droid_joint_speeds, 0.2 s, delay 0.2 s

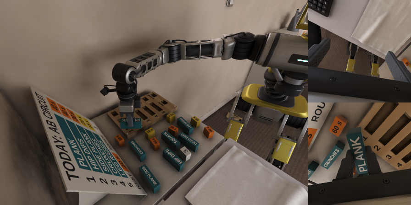R joints 75 64 -70 66 -99 93 57, 483 -494 94, 0 0 -100, -83 -56 0, 23. L joints 122 28 -102 81 -63 98 -128, 472 133 308, 0 0 -100, 0 -100 0, 110. Torso joints 310. Base. Camera 801 -174 521, -67 -44 -60, -55 84 0

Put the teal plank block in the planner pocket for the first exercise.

[-0.15, 0.06, 0.05, -0.33, 0.01, -0.16, 1.09, 1.00, 0.00, 0.00, 0.00, 0.00, 0.00, 0.00, 0.00, 0.00, 0.000, 0.000, 0.000, 0.00]
